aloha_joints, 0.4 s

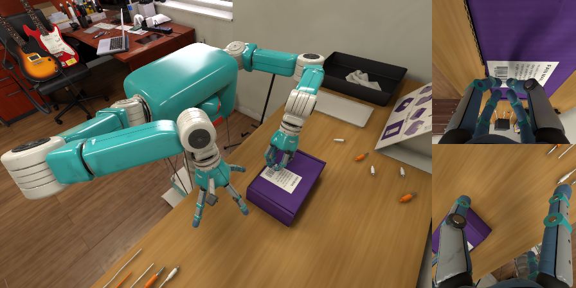R joints 111 79 -82 116 -77 83 58, 453 -265 189, 25 2 -97, -97 -5 -25, 126, tips 0 -73 123, 92 0 112, 0 73 123, -96 0 108. L joints 94 32 -65 88 -83 77 122, 475 -29 107, 1 -36 -93, 68 69 -26, 15, tips 0 14 123, 14 0 123, 0 -14 123, -14 0 123. Torso joints 312. Base. Camera 642 -446 672, -50 47 -73, 73 68 -6
[1.640, 0.557, -1.143, 1.534, -1.443, 1.342, 2.136, 0.12, 0.000, 0.014, 0.123, 0.014, 0.000, 0.123, 0.000, -0.014, 0.123, -0.014, 0.000, 0.123, 1.930, 1.375, -1.425, 2.024, -1.336, 1.457, 1.013, 1.00, 0.000, -0.073, 0.123, 0.092, 0.000, 0.112, 0.000, 0.073, 0.123, -0.096, 0.000, 0.108, 0.312, 0.000, 0.000, 0.000]

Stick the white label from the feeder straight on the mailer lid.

[1.620, 0.791, -1.063, 1.650, -1.343, 1.430, 2.057, 0.66, 0.000, 0.052, 0.124, 0.052, 0.000, 0.123, 0.000, -0.052, 0.123, -0.052, 0.000, 0.123, 1.930, 1.374, -1.426, 2.024, -1.336, 1.457, 1.013, 1.00, 0.000, -0.072, 0.123, 0.095, 0.000, 0.109, 0.000, 0.072, 0.123, -0.096, 0.000, 0.108, 0.312, 0.000, 0.000, 0.000]
